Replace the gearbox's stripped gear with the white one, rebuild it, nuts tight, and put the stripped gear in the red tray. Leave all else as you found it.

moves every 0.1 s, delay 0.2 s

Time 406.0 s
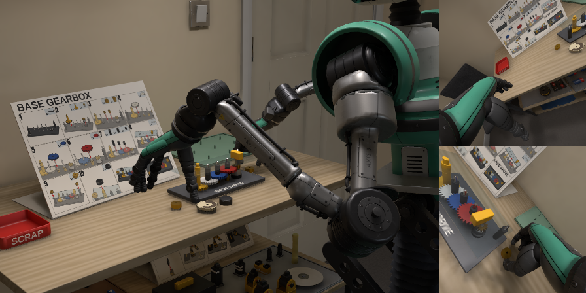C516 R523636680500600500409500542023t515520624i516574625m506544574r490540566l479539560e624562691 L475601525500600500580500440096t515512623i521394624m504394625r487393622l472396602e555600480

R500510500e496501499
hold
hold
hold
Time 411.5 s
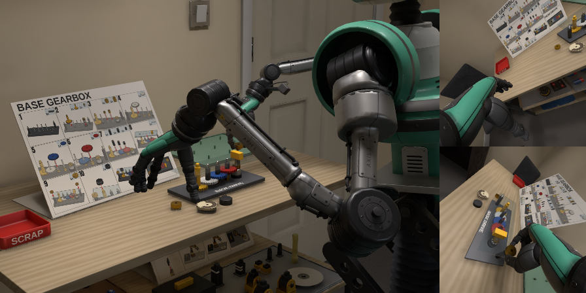C516 R514620671497600501412498453010t515531624i516566625m507545563r490542556l478542551e617558690 L475601525500600500580500440096t515512623i521394624m504394625r487393622l472396602e556600480

Rt503518494r500501500
hold
hold
hold
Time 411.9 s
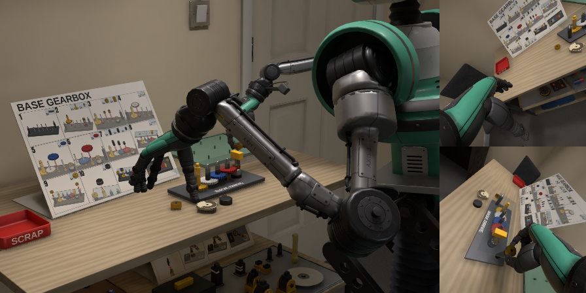C516 R514620671497600501412498453010t516531624i516566625m507545563r490543556l478542551e617558691 L475601525500600500580500440096t515512623i521394624m504394625r487393622l472396602e556600480

R500499500
R500498501
R499498501
hold
R499499500
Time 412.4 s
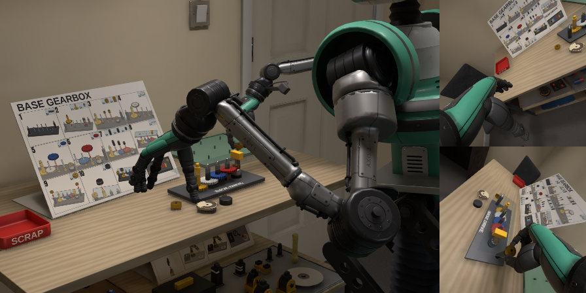C516 R514620671498600501412498453010t516531624i516566625m507545563r490543556l478542551e617557691 L475601525500600500580500440096t515512623i521394624m504394625r487393622l472396602e556600480

hold
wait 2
R499499500
hold
R499499499
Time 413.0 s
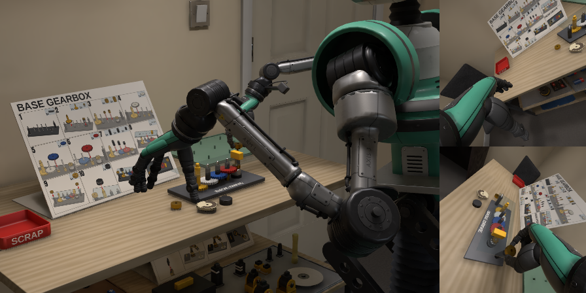C516 R513619672497600501412498453010t516531624i516566625m507545563r490543556l478542551e617557690 L475601525500600500580500440096t515512623i521394624m504394625r487393622l472396602e556600480

hold
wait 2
R500501500
R500503500
R500504500
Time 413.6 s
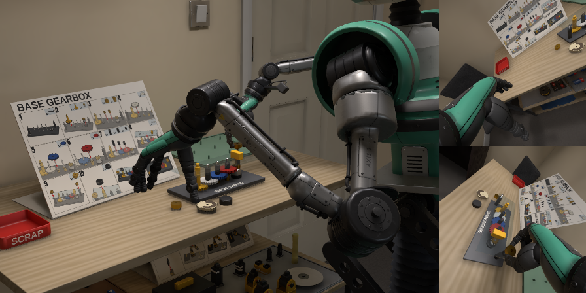C516 R513620671497600501412498453010t516531624i516566625m507545563r490543556l478542551e617558690 L475601525500600500580500440096t515512623i521394624m504394625r487393622l472396602e556600480

R500504500
R500505500
R500505500
hold
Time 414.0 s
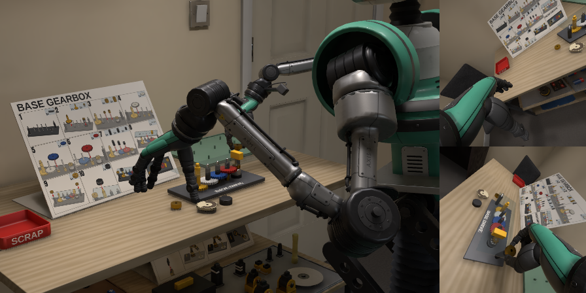C516 R513621672497600501412498453010t516531624i516566625m507545563r490543556l478542551e616558690 L475601525500600500580500440096t515512623i521394624m504394625r487393622l472396602e556600480

R500499500
hold
R500500500
hold
hold
